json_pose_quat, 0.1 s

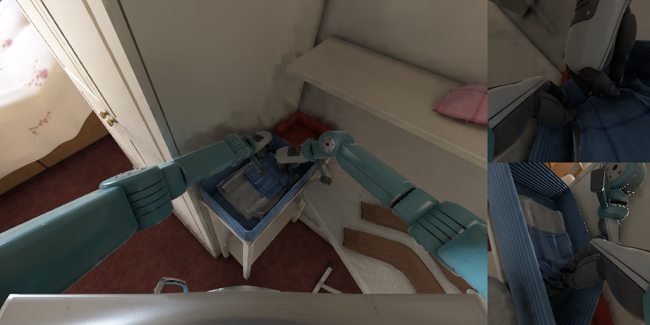R 523 -139 875, 24 -4 -97, 26 97 2, 0, tips 13 39 125, 22 49 125, 2 49 126. L 586 -78 874, 20 -19 -96, -82 51 -27, 0, tips 19 -45 123, 20 -58 124, 5 -48 124. Base. Head 0 54. Camera 104 0 1487, 58 0 -81, 0 -100 0
{"right": {"position": [0.523, -0.139, 0.875], "rotation": [0.123, 0.131, 0.984, -0.006], "gripper": 0.000, "thumb": [0.013, 0.039, 0.125], "index": [0.022, 0.049, 0.125], "middle": [0.002, 0.049, 0.126]}, "left": {"position": [0.586, -0.078, 0.874], "rotation": [0.042, -0.476, 0.868, -0.135], "gripper": 0.000, "thumb": [0.019, -0.045, 0.123], "index": [0.020, -0.058, 0.124], "middle": [0.005, -0.048, 0.124]}, "base": [0.000, 0.000, 0.000], "head": [-0.001, 0.950]}

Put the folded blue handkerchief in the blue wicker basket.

{"right": {"position": [0.523, -0.141, 0.875], "rotation": [0.124, 0.132, 0.984, -0.008], "thumb": [0.019, 0.073, 0.109], "index": [0.019, 0.027, 0.114], "middle": [0.005, 0.037, 0.119]}, "left": {"position": [0.587, -0.077, 0.875], "rotation": [0.042, -0.476, 0.868, -0.134], "thumb": [0.019, -0.069, 0.110], "index": [0.020, -0.043, 0.118], "middle": [0.005, -0.039, 0.119]}}
